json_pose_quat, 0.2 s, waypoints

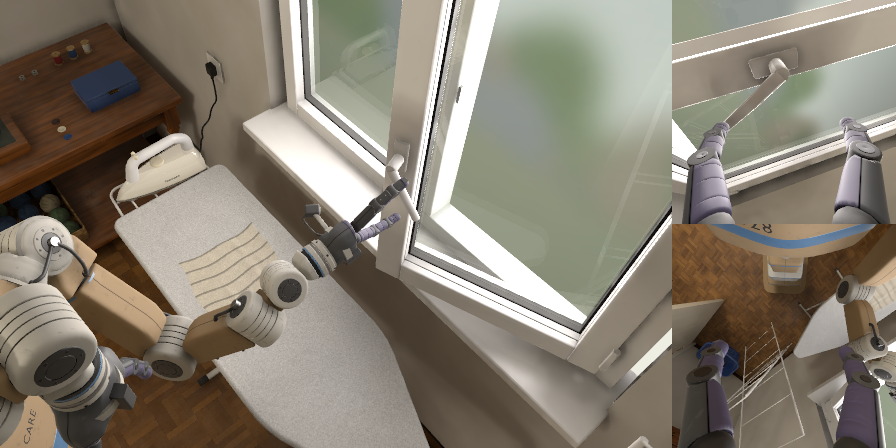R 284 2 1565, 0 0 -100, 0 100 0, 126, tips 0 -74 146, 0 74 147. L 582 454 1451, 74 64 18, 1 -28 96, 126, tips 0 75 146, 0 -74 147. Camera 538 -181 2226, -6 60 -80, 100 10 0
{"right": {"position": [0.284, 0.002, 1.565], "rotation": [0.001, 0.000, -1.000, 0.001], "gripper": 0.126, "thumb": [0.000, -0.074, 0.146], "index": [0.000, 0.074, 0.147]}, "left": {"position": [0.582, 0.454, 1.451], "rotation": [0.242, 0.328, 0.549, 0.730], "gripper": 0.126, "thumb": [0.000, 0.075, 0.146], "index": [0.000, -0.074, 0.147]}}

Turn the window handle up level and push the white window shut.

{"right": {"position": [0.284, 0.003, 1.566]}, "left": {"position": [0.606, 0.492, 1.450], "rotation": [0.238, 0.324, 0.547, 0.734]}}
